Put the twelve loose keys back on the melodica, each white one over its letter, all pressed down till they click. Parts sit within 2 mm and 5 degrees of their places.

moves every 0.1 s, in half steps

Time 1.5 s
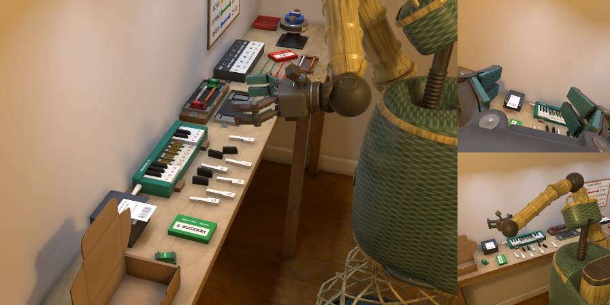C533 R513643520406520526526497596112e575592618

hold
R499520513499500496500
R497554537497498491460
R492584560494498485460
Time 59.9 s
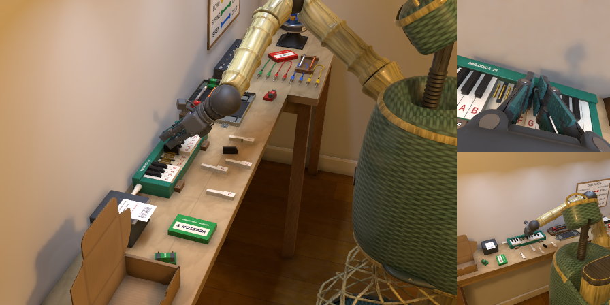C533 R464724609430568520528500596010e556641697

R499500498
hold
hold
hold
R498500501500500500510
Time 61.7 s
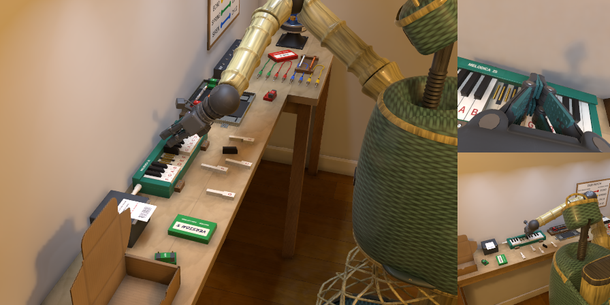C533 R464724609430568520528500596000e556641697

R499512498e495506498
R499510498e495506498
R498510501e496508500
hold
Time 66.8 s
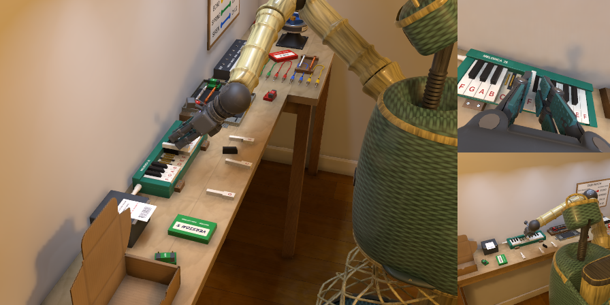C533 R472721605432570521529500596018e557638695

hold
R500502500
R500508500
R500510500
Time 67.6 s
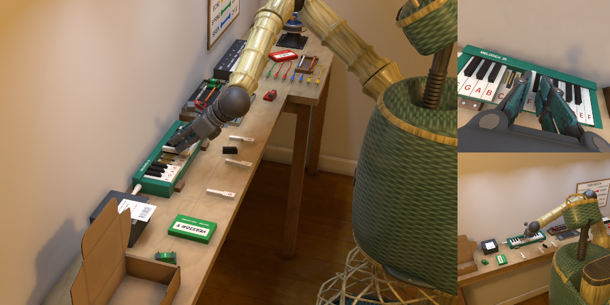C533 R472724605432570521529500596018e556639695

R500510500
R500508500
R500508500
hold
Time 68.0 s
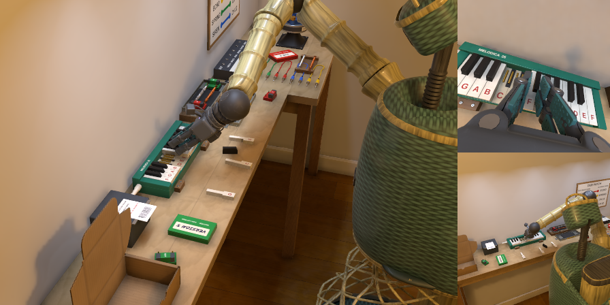C533 R472726605432570521529500596018e555640695

R500502500
hold
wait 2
R500500500500500500510
R500498500500500500507
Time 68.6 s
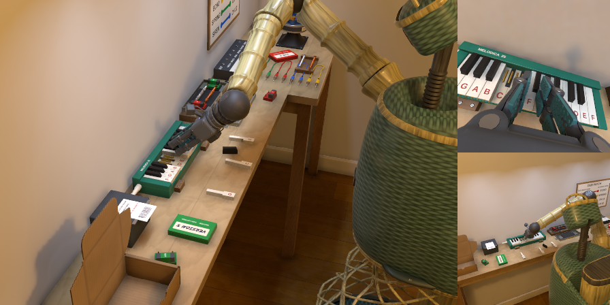C533 R472726605432570521529500596020e555640695

hold
hold
hold
R500496500
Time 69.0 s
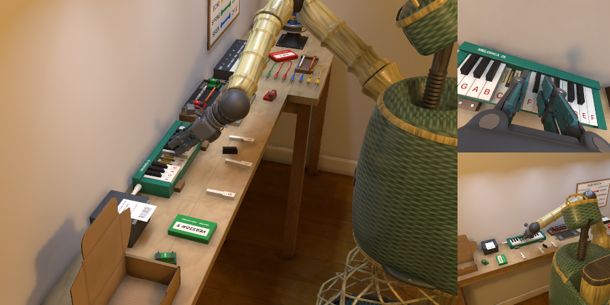C533 R472726605432570521529500596025e555640695

R498490501501500502475
hold
hold
hold
R499502498
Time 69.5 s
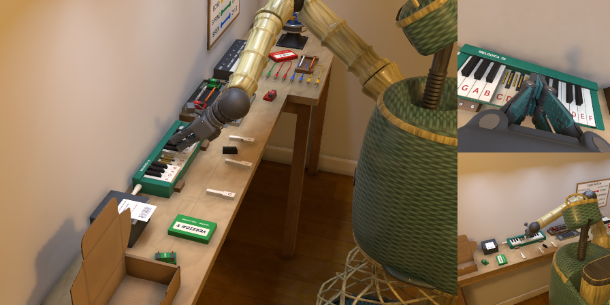C533 R471725605431569521529500596000e556640695

R499504498
R500508500
R500512500e494514507
R500512500e493514505
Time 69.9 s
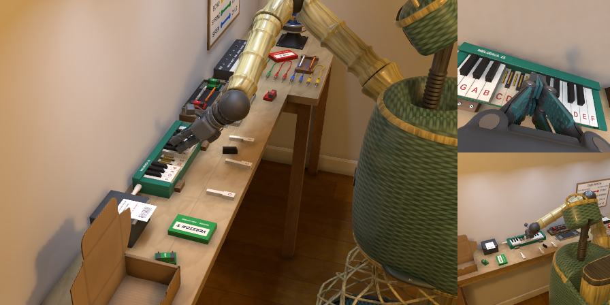C533 R471726605431569521529500596000e555641695

R500510500e494510502
R500512500e496504501
hold
hold
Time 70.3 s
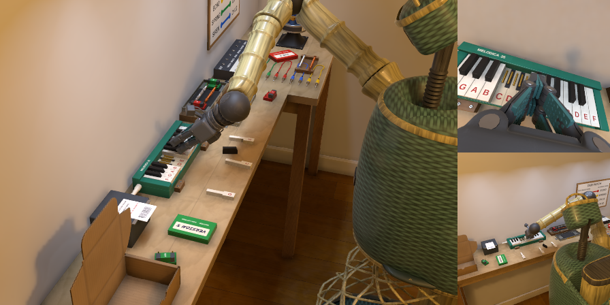C533 R471727605431569521529500596000e555642695

hold
R532488488
R566468471499498498530
R592456449
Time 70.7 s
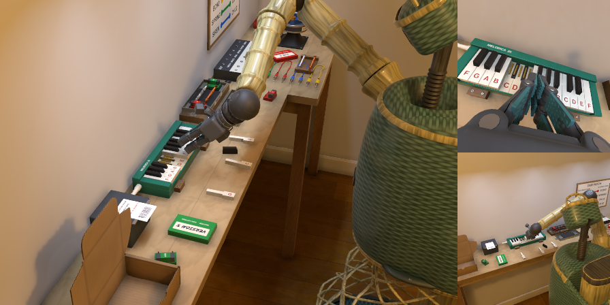C533 R478724603431569520528500596003e557639695

R601464428
R597486411
R589506401
R575522396
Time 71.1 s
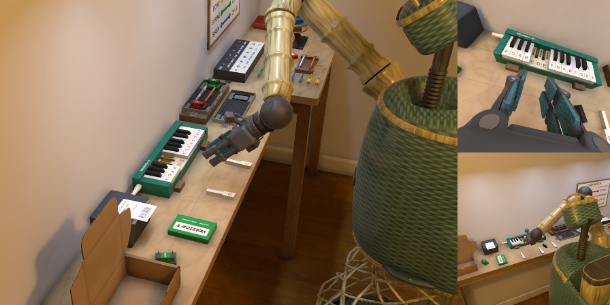C533 R501721583431569520528500596036e553630682

R559532395
R541534408
R526530431
R512518464
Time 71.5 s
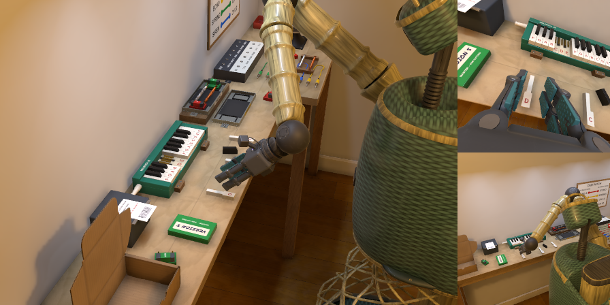C533 R508728566431569521528499596036e543629660

R504506488
hold
hold
hold
hold
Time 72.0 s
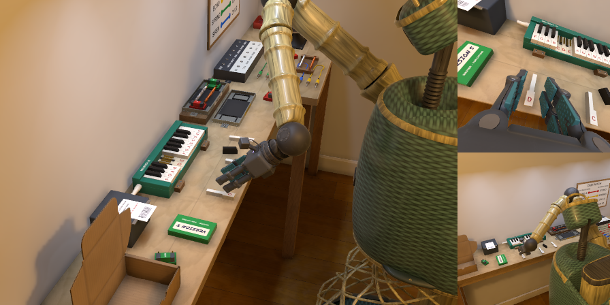C533 R508728565431569521528500596036e542629658

hold
R499500503
hold
hold
hold
